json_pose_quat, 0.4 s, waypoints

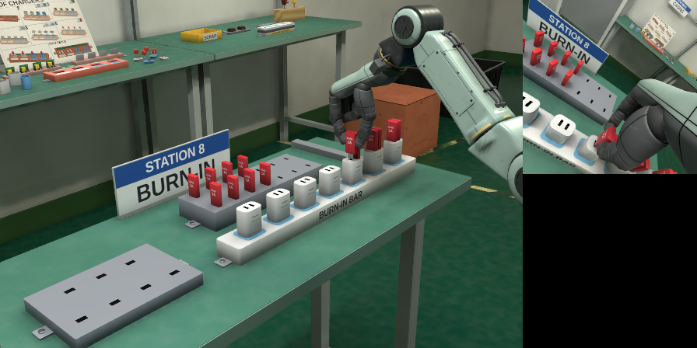R 467 -175 130, 0 0 -100, 93 -36 0, 9, tips 19 36 148, 21 74 150, 9 54 76, -14 52 67. Camera 119 976 540, 40 -84 -38, -91 -42 -3
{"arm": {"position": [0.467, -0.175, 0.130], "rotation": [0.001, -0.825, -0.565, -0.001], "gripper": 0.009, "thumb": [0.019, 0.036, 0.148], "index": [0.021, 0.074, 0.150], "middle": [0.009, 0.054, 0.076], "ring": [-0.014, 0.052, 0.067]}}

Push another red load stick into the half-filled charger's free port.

{"arm": {"position": [0.466, -0.175, 0.121], "gripper": 0.000, "thumb": [0.021, 0.052, 0.144], "index": [0.023, 0.058, 0.145], "middle": [0.008, 0.054, 0.076]}}
